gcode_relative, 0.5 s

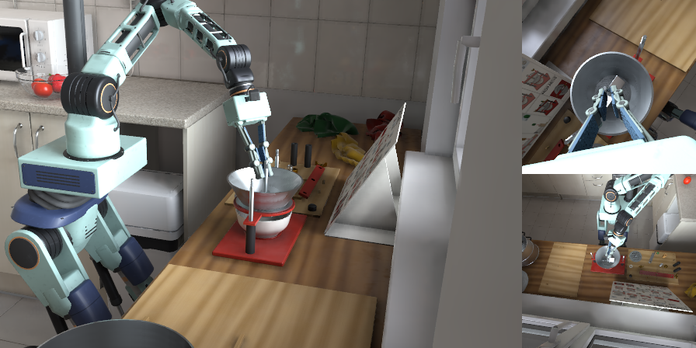R 468 18 174, 37 -30 -88, -65 -76 -1, 11. Base. Camera 786 -1311 663, -22 91 -34, 97 25 3

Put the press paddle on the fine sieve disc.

G91 G1 X-0.9 Y-0.1 Z-1.0 A0.0 B0.0 C0.0 S31.4
